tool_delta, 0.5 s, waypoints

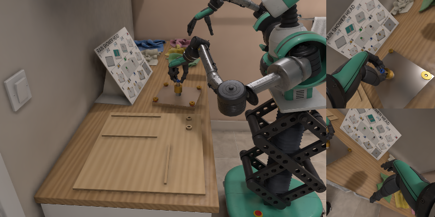R 190 386 1501, 0 100 0, -100 0 10, 96, tips 15 -12 123, 21 106 124, 4 106 125, -13 107 122, -28 104 102. L 58 526 1210, -3 100 3, 82 5 -56, 15, tips 16 -31 123, 24 -61 125, 6 -61 125, -10 -43 56, -22 -42 51. Base. Camera 625, -1 49 87, 100 3 0

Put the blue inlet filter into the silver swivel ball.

R500500499500500500500 L500509474500500500537t499519501i500479500m500478500r500502507l500502506 B500500500
